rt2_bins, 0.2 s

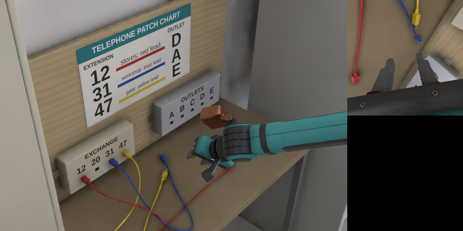R 602 286 89, 71 5 -71, 48 71 52, 39. Camera -180 904 955, 67 -46 -58, -57 -82 0

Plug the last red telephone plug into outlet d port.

0 119 116 128 103 131 116 165
